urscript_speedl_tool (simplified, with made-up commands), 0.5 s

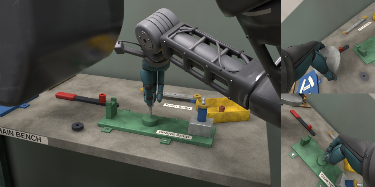R 26 301 706, 0 100 0, 4 0 100, 7, tips 14 34 124, 21 54 125, 4 58 126, -12 51 121. L -213 252 778, -1 100 -1, -34 -1 -94, 96, tips 15 4 124, 21 -119 115, 3 -118 119, -14 -114 118. Base. Camera 383, 0 38 93, 100 -1 0

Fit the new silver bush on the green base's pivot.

right: speedl(in_tool([0.000, -0.001, 0.060, 0.00, 0.00, 0.00]), a=5)
right: rq_move(255)
right: set_thumb([0.000, -0.021, 0.006])
right: set_index([0.003, 0.010, 0.002])
right: set_middle([0.000, 0.007, 0.002])
right: set_ring([0.000, 0.000, 0.000])
left: speedl(in_tool([0.000, 0.000, 0.000, 0.00, 0.00, 0.00]), a=5)
left: rq_move(9)
left: set_thumb([0.000, 0.000, 0.000])
left: set_index([0.000, 0.000, 0.000])
left: set_middle([0.000, 0.000, 0.000])
left: set_ring([0.000, 0.000, 0.000])
set_base([0.000, 0.000, 0.000])
